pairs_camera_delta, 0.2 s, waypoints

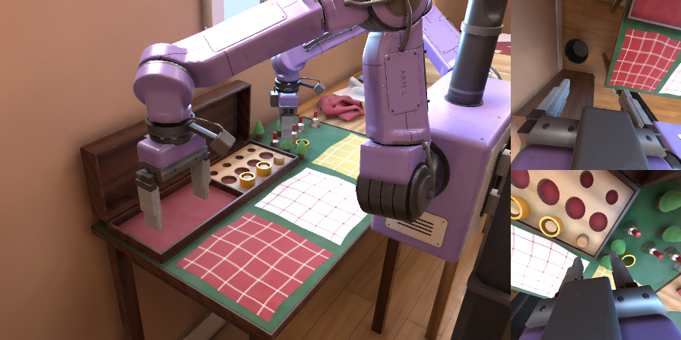R 86 -114 1344, -1 86 50, -5 -50 86, 51. L -122 55 741, -1 86 51, 61 -40 68, 94. Base. Camera 692, 0 -86 -51

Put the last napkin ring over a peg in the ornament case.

R: position x=+20 y=-10 z=+17 rotation rx=+0.3 ry=-8.9 rz=-5.5 | L: position x=-1 y=+0 z=+0 rotation rx=-0.1 ry=+0.0 rz=+0.0 | base forward=+0 left=+0 turn_left=-0.1
